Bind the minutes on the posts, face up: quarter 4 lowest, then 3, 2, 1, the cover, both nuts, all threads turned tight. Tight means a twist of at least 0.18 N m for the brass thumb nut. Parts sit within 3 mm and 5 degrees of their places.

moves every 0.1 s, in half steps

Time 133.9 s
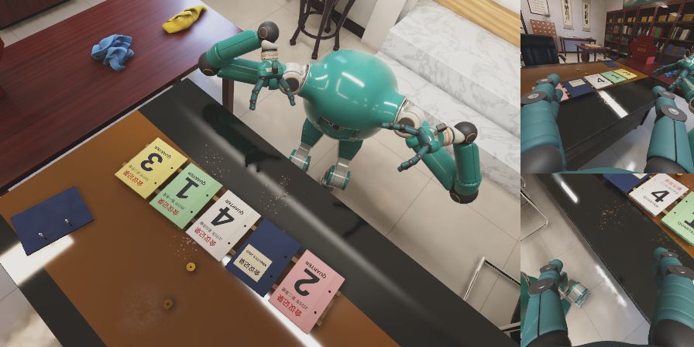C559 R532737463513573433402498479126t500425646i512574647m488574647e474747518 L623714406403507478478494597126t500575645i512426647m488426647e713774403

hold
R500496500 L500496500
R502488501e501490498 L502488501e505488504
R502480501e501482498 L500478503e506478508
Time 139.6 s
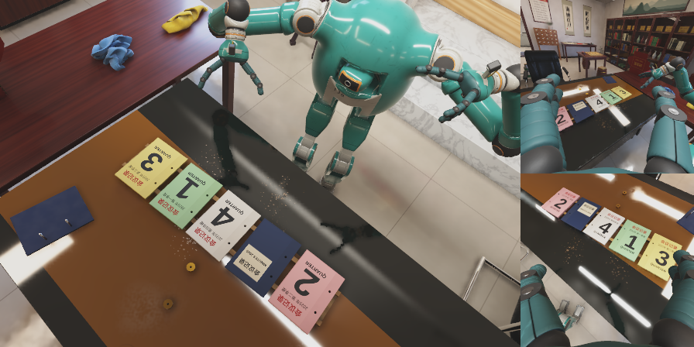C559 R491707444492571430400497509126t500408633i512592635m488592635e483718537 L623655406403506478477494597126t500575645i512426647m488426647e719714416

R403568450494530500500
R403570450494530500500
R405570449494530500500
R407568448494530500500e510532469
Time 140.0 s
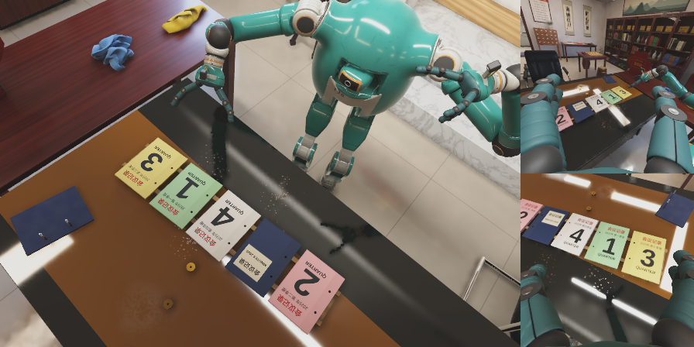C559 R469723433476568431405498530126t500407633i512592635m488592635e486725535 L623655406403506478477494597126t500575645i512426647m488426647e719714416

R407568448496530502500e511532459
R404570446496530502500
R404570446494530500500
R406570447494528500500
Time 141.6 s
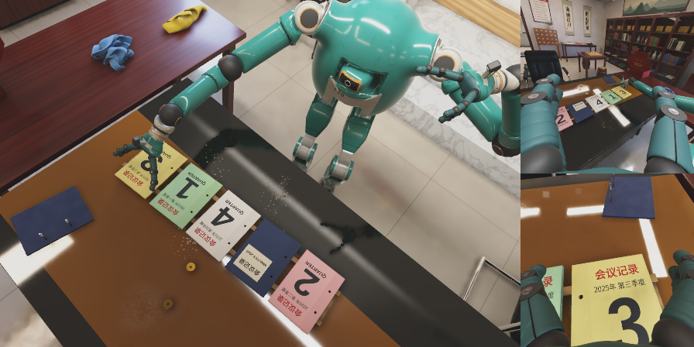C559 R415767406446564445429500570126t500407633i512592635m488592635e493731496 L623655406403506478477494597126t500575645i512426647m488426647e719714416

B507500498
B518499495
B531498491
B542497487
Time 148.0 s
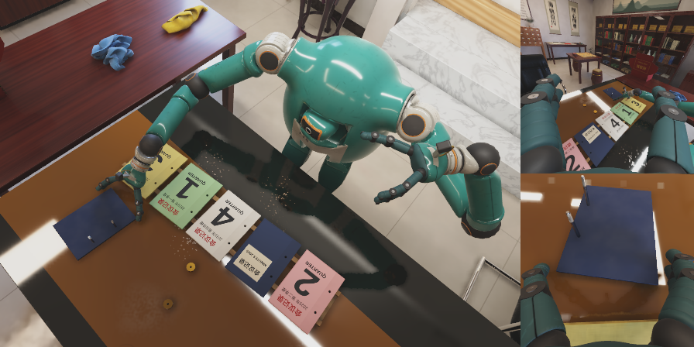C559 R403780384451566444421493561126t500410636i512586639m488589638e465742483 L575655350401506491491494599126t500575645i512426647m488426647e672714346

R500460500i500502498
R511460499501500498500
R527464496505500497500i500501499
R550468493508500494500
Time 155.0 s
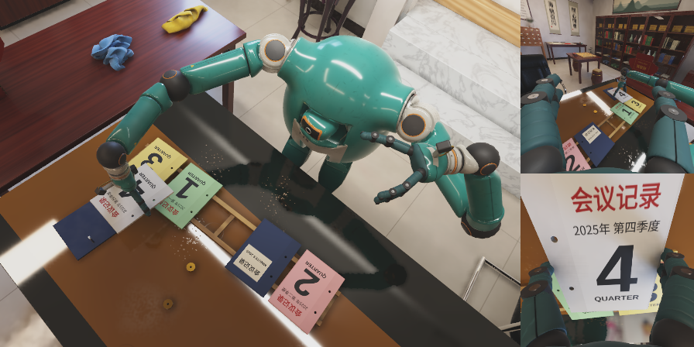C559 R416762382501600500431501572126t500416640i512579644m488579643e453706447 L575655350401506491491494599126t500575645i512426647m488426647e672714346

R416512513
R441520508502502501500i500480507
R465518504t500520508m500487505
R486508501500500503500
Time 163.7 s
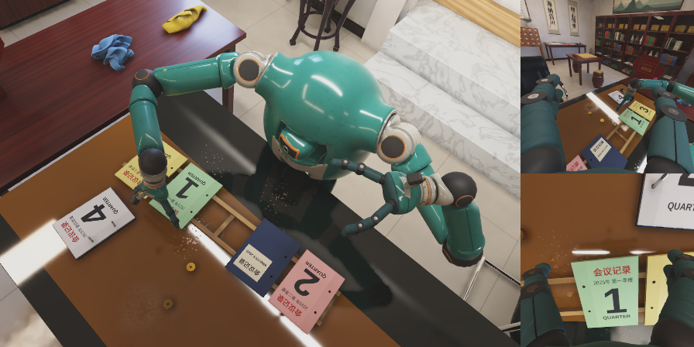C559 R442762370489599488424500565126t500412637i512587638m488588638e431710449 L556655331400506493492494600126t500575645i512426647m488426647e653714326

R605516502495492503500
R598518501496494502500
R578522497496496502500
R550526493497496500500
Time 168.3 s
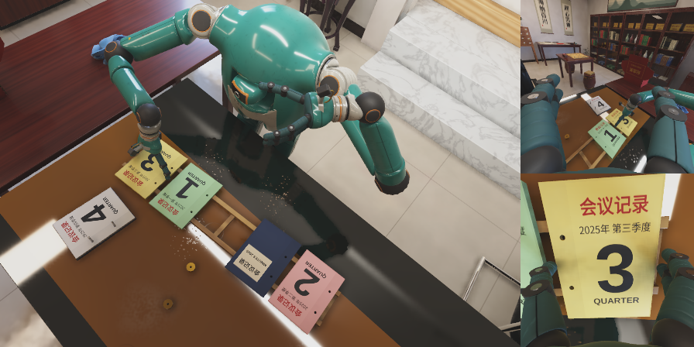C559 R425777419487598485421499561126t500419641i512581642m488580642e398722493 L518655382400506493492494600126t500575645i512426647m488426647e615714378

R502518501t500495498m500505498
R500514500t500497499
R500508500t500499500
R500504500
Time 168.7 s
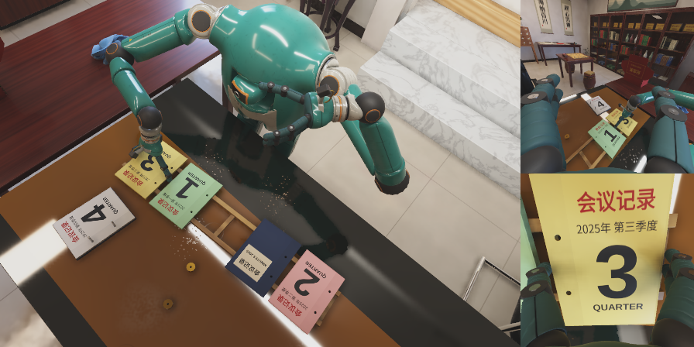C559 R425780419487598485421499561126t500413639i512585640m488585640e399724494 L518655382400506493492494600126t500575645i512426647m488426647e615714378

Rt500501500
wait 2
Rt500504503i500497503m500494504
Ri500496503m500493504
Rt500499499i500495503m500492504
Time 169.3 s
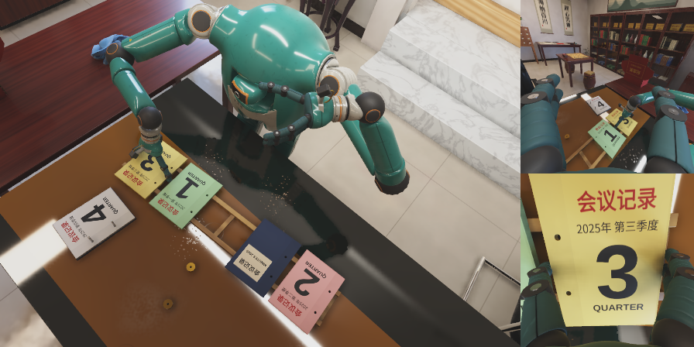C559 R425780419487598485421499561126t500415640i512583642m488584642e399724494 L518655382400506493492494600126t500575645i512426647m488426647e615714378

Rt500504502i500495502
Rt500515506i500489504m500487505
Rt500526510i500483506m500480507
R501500498t500529510i500481507m500478508
R500496500
R500488500t500527509
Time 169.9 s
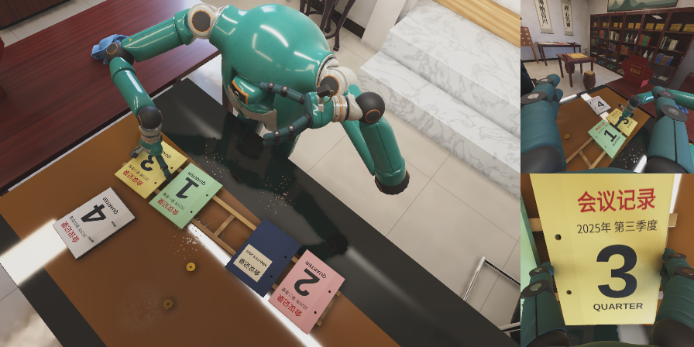C559 R425780419487598485421499561126t500417641i512580643m488581643e399724493 L518655382400506493492494600126t500575645i512426647m488426647e615714378

R500474500i500480507
R498464499
R492462491
R485464480500502500500
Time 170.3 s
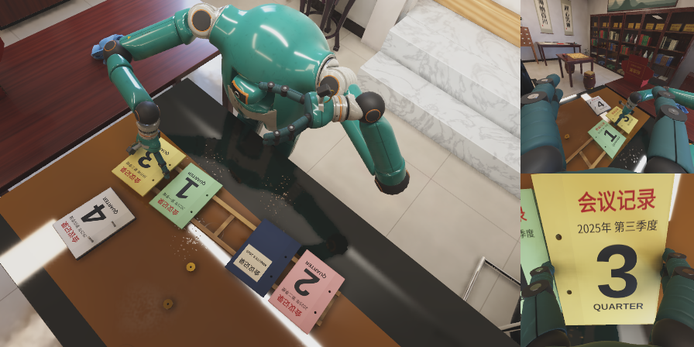C559 R424773417487598484421499561126t500418641i512580643m488581643e398721492 L518655382400506493492494600126t500575645i512426647m488426647e615714377

R473468464500504500500t500525508i500481506
R461472447500506500500
R450474432500506500500t500523508i500482506m500480507
R445478425499506502500i500483506
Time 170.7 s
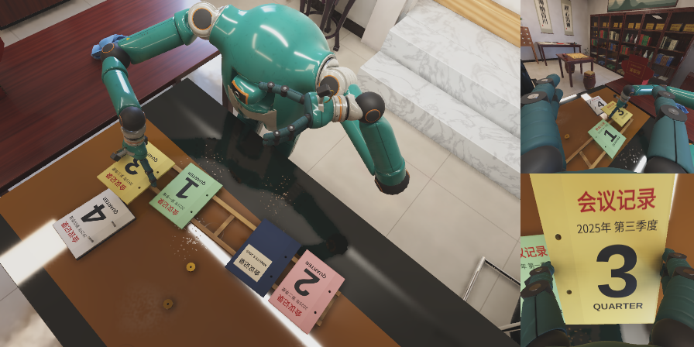C559 R415767405487598485424499565126t500417641i512580643m488581643e398717485 L518655382400506493492494600126t500575645i512426647m488426647e615714378

R441482421499508502500
R441486421499508502500m500481507
R442488420499508502500
R442492420499508502500
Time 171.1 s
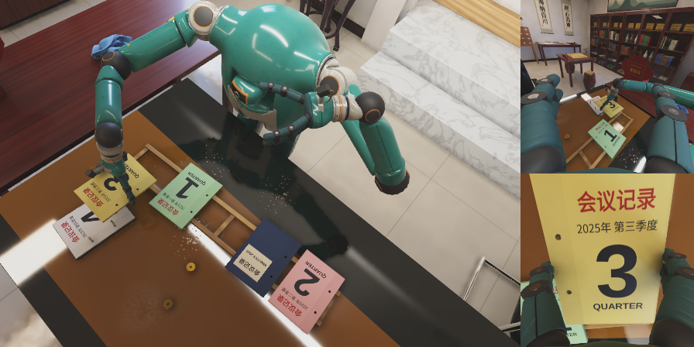C559 R402764388486598486428500569126t500417641i512580643m488581643e402714471 L518655382400506493492494600126t500575645i512426647m488426647e615714378

R442496420499508502500
R442498423499508502500
R445504428497506500500
R455508439499506502500
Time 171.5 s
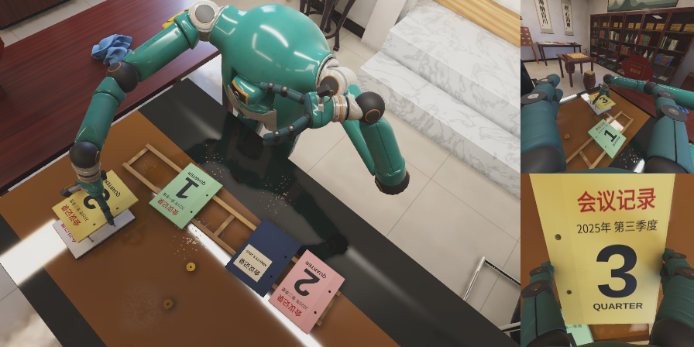C559 R390765373486598487432500573126t500417641i512580643m488581643e412709455 L518655382400507492492494600126t500575645i512426647m488426647e615714378

R468514457
R479516472497502503500
R487512487
hold
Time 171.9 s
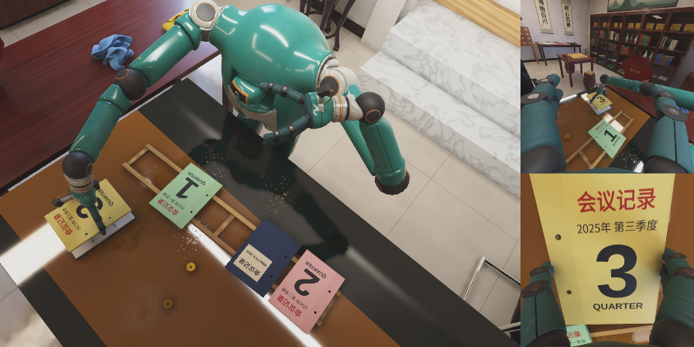C559 R386768368485598486433500574126t500417641i512580643m488581643e420706446 L518655382400506493492494600126t500575645i512426647m488426647e615714378

hold
hold
R502504501
R502508501501500498500
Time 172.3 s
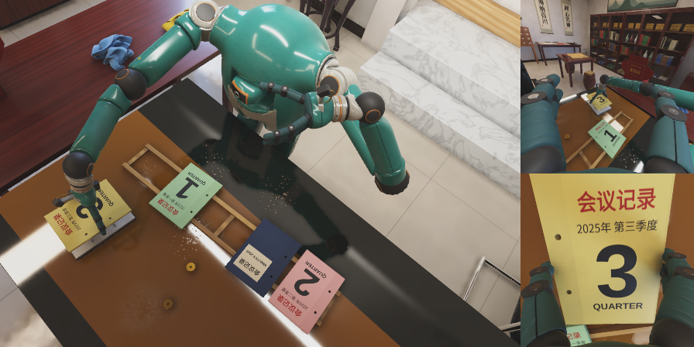C559 R386769368485598486433500574126t500417641i512580643m488581643e420707446 L518655382400506493492494600126t500575645i512426647m488426647e615714378

R500510500
R500510497
R500512497
R500512497
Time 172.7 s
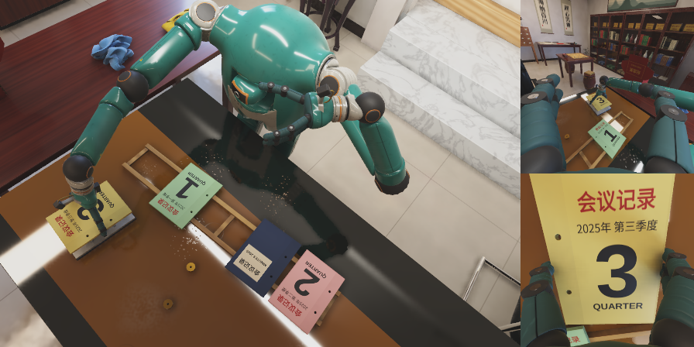C559 R386771367486598487433500574126t500417641i512580643m488581643e422707444 L518655382400506493492494600126t500575645i512426647m488426647e615714378

R498510499
R500512500
R500518500
R500522500
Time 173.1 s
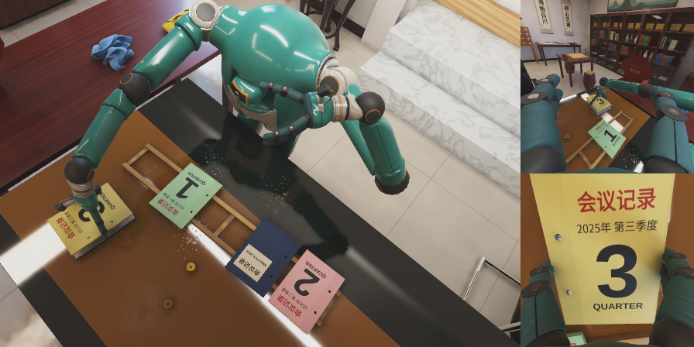C559 R386775367486598487433500574126t500417641i512580643m488581643e423708443 L518655382400506493492494600126t500575645i512426647m488426647e615714378

R500514500t500525509
hold
hold
hold
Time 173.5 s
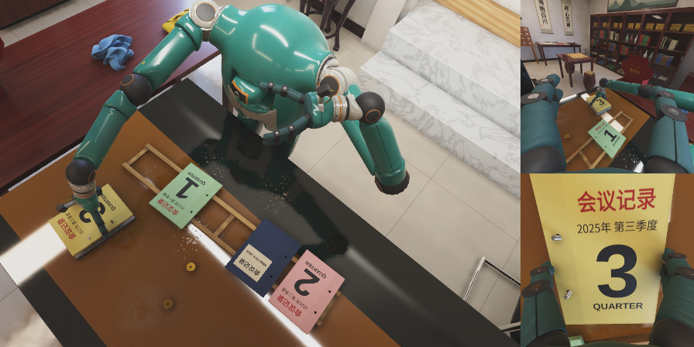C559 R386776367486598487433500574126t500417641i512580643m488581643e424709443 L518655382400506493492494600126t500575645i512426647m488426647e615714378

R500514500t500527509i500481507m500479507
R500528500
R501526498
R500514497
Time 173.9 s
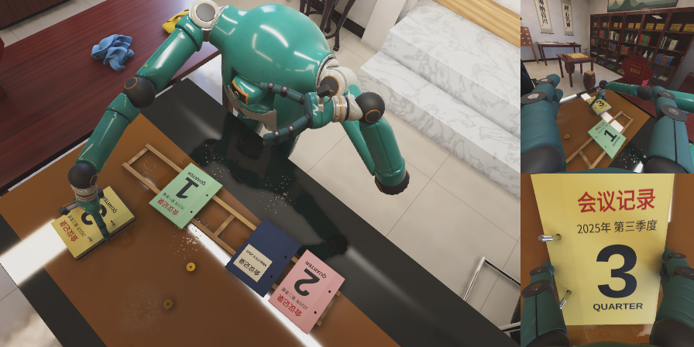C559 R386781367486598487433500574126t500417641i512580643m488581643e427710441 L518655382400506493492494600126t500575645i512426647m488426647e615714378

R500506500
R500502500
hold
hold
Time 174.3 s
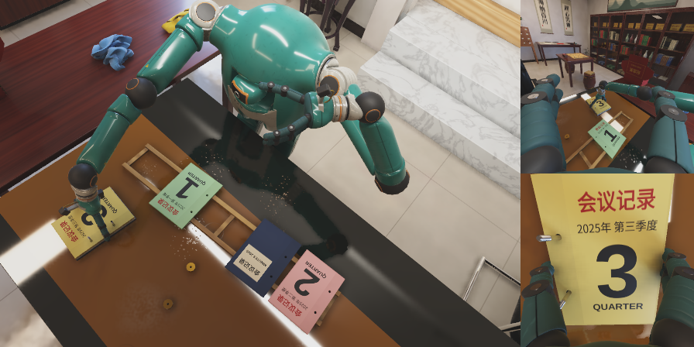C559 R386781367486598487433500574126t500417641i512580643m488581643e428710440 L518655382400506493492494600126t500575645i512426647m488426647e615714378

R506500505
R513502513
R517502520
R522502524
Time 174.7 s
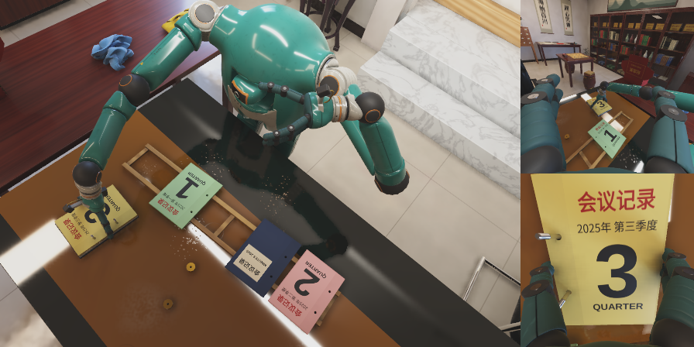C559 R389781370485598486433500574126t500417641i512580643m488581643e421713447 L518655382400506493492494600126t500575645i512426647m488426647e615714378

R520502522
R514502517
R508502509
hold
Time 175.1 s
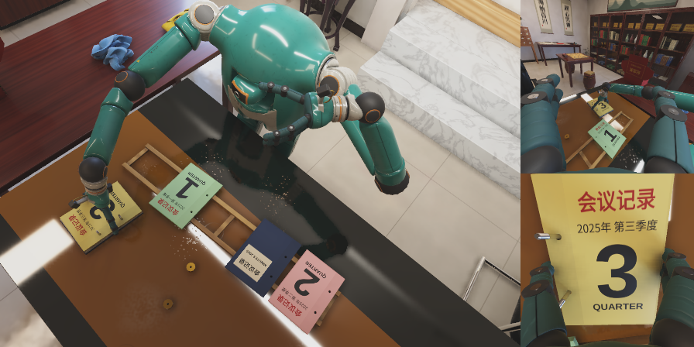C559 R391781373485598486433500574126t500417641i512580643m488581643e416715452 L518655382400506493492494600126t500575645i512426647m488426647e615714378

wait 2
Rt500513505i500491503m500490504
Rt500501500i500500501m500500501
Rt500499499i500502499m500501499
Rt500498498i500502498m500502498
Rt500497498i500503498m500503498
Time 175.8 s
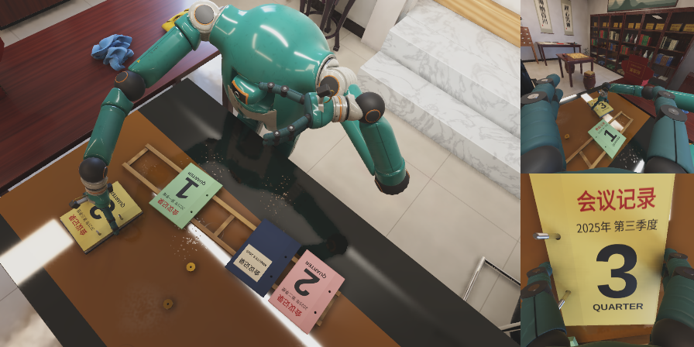C559 R391781373485598487433500574126t500415639i512582642m488583641e416715452 L518655382400506493492494600126t500575645i512426647m488426647e615714378

Rt500495497i500505496m500505496
R500500500498500499500t500496498m500504497
Rt500498499
R500496500
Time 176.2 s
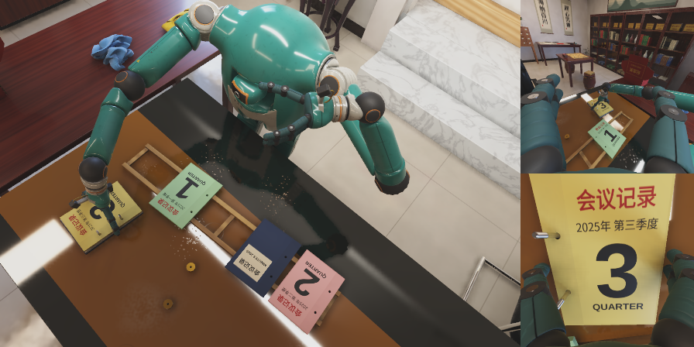C559 R391782373486598486433501574126t500410636i512587638m488587638e416716453 L518655382400506493492494600126t500575645i512426647m488426647e615714378

R500490500t500501501
R500478500
R500464500e494490500
R498450499e493484502
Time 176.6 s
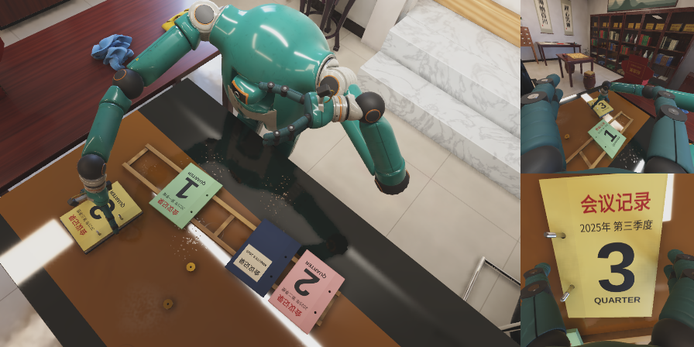C559 R392777373486598486433501574126t500411637i512587638m488588638e415714453 L518655382400506493492494600126t500575645i512426647m488426647e615714378

R499444502e489480501
R507446501
R521458500500498500500
R543466499499498502500
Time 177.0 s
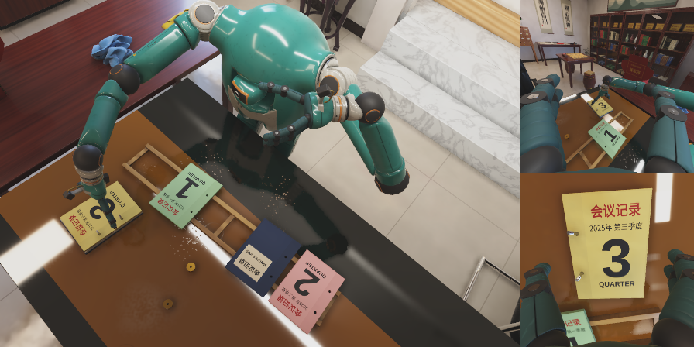C559 R393766373486598486432501574126t500411637i512587638m488588638e413710454 L518655382400506493492494600126t500575645i512426647m488426647e615714378

R569474498497496503500
R591482498496496505500
R603486498496496505500
R609490498495494503500
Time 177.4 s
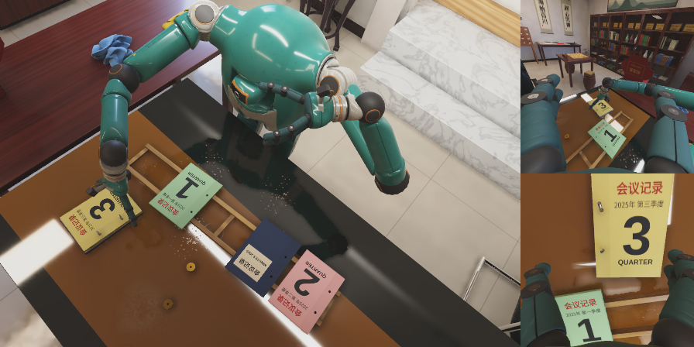C559 R412761372483597482430501572126t500411637i512587638m488588638e412711455 L518655382400506493492494600126t500575645i512426647m488426647e615714378

R608492496493494505500
R608496496493494505500
R608496496492492506500
R610498496492492506500e537518471
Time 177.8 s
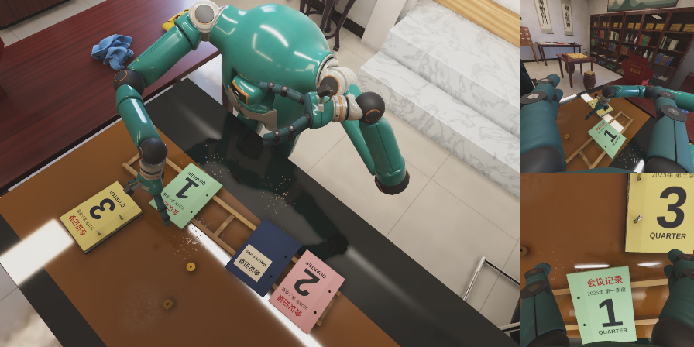C559 R435759371479595476427501568126t500411637i512587638m488588638e417714451 L518655382400506493492494600126t500575645i512426647m488426647e615714378

R609500495494492508500e544518466
R609502495492492506500
R606502495492494506500
R609502495492492506500
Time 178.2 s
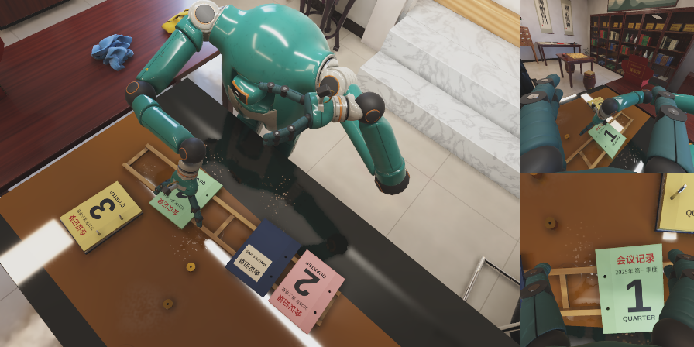C559 R459759369476592469423501564126t500411637i512587638m488588638e427717444 L518655382400506493492494600126t500575645i512426647m488426647e615714377

R609506495492492506500e557496459
R609508495492494506500e560486459
R607508493492494506500e567486460
R606510492495492506500e572478461
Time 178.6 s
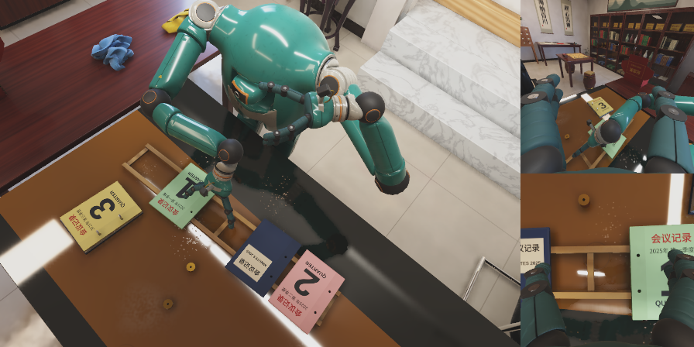C559 R483761367473588462420501560126t500411637i512587638m488588638e441715435 L518655382400506493492494600126t500575645i512426647m488426647e615714377

R606516492495494506500e579482465
R600516490493496505500
R596520492495496503500
R577522489496496502500
